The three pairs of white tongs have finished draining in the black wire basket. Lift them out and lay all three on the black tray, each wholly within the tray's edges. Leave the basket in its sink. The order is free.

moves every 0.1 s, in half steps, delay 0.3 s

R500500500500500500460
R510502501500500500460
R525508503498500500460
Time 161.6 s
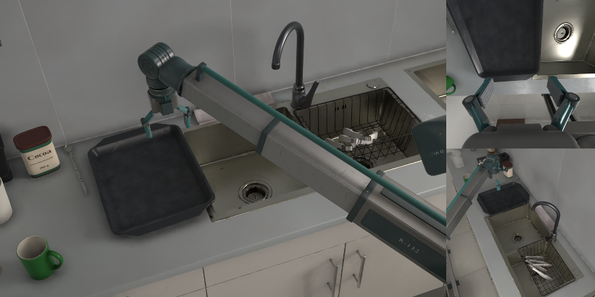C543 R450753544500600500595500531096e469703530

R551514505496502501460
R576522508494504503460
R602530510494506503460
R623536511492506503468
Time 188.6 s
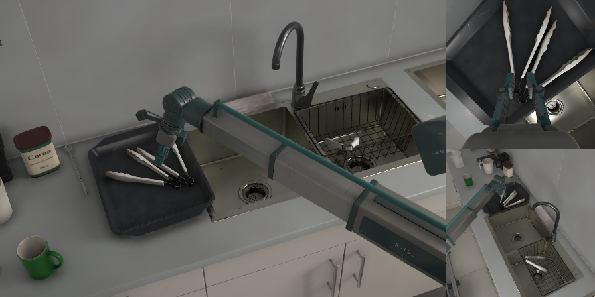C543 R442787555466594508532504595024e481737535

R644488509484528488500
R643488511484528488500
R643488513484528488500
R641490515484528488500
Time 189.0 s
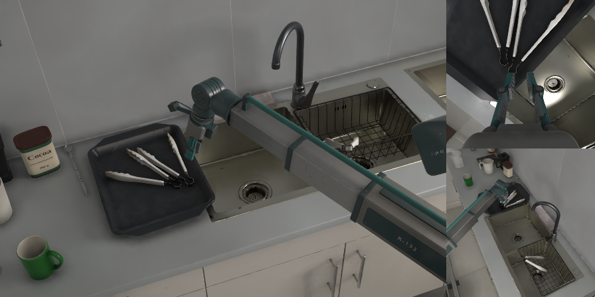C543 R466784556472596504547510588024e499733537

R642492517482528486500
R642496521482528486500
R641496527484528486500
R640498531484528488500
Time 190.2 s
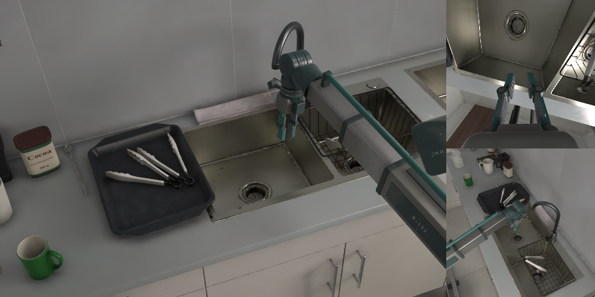C543 R535783570489598486585517551024e553731556

R601538589484526488500
R599548587486526490500
R593558574488524489500
R583562557489520491500
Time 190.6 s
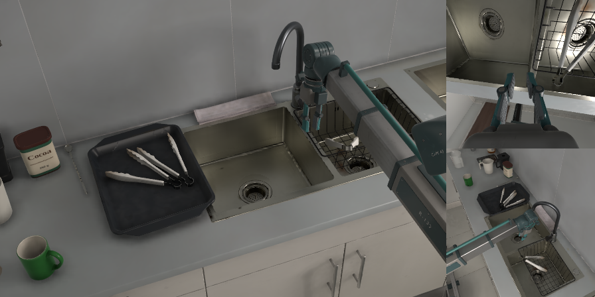C543 R554786582493597478592515536024e567735571

R566556537491516491500
R548544524493512493500
R530528512
R515516506
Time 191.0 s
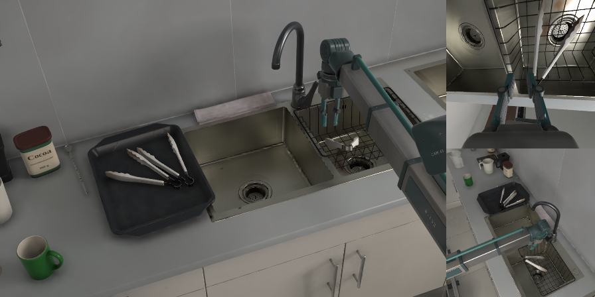C543 R570795595494596471597512521024e579743587

R506506501500502500500
hold
R500500500
hold
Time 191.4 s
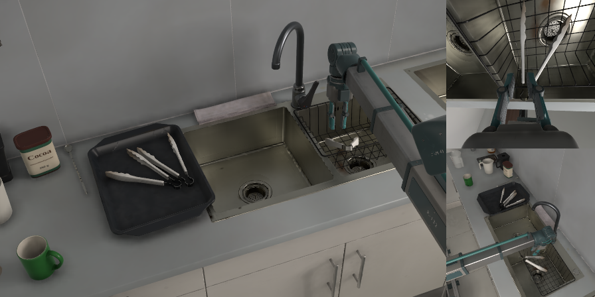C543 R576801598496595468598510516024e584748592

R500502500
R500512500
R500526502
R500544502
R500556500502500500500
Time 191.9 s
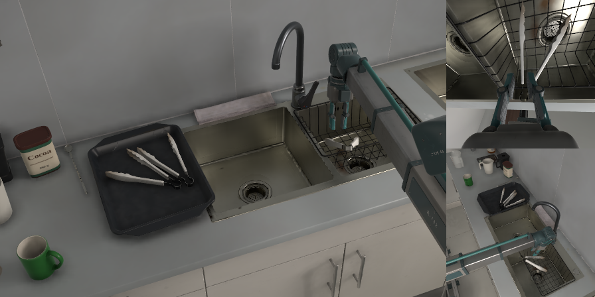C543 R576801598495595468598510515024e585749592

R499560496
R499556492
R499546490
R498540488
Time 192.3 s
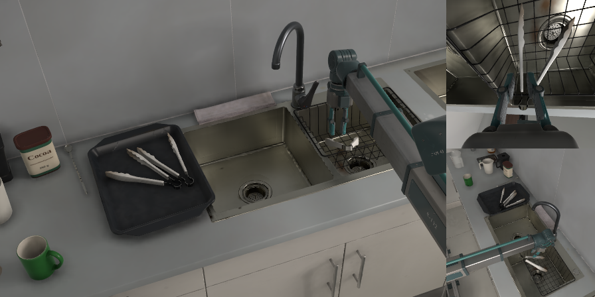C543 R576809598495595469598510515024e585754592

R499530490
R499524492
hold
R500508498
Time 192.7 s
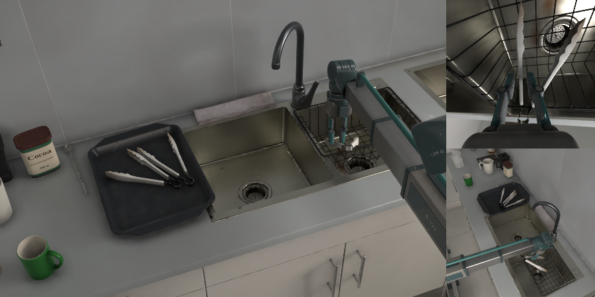C543 R576816597495595469598510515024e585761590

hold
R500500500500500500476
R500500500
hold
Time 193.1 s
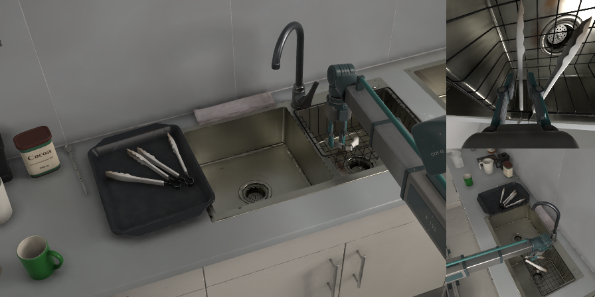C543 R576819596495595469598510515024e584764589

hold
hold
hold
R500498500
